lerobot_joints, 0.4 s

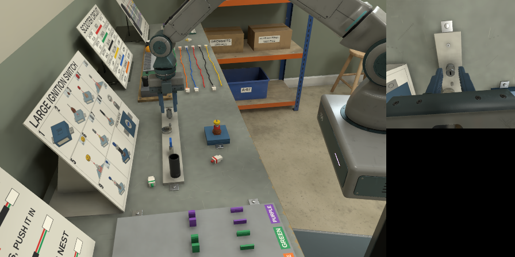R joints 26 55 19 81 -21 48 -104, 647 -146 50, 0 0 -100, -97 -25 0, 31. Torso joints 564. Base. Camera 404 759 567, 15 -83 -54, -99 -15 -4
{"j1.pos": 25.6, "j2.pos": 54.9, "j3.pos": 18.8, "j4.pos": 80.7, "j5.pos": -20.9, "j6.pos": 47.9, "j7.pos": -104.3, "grip.pos": 29, "t1.pos": 563.8, "forward.pos": 0.0, "left.pos": 0.0, "turn_left.pos": 0.0}

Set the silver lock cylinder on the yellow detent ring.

{"j1.pos": 25.3, "j2.pos": 55.7, "j3.pos": 18.7, "j4.pos": 80.6, "j5.pos": -21.1, "j6.pos": 47.2, "j7.pos": -104.1, "grip.pos": 29, "t1.pos": 563.9, "forward.pos": 0.0, "left.pos": 0.0, "turn_left.pos": 0.0}
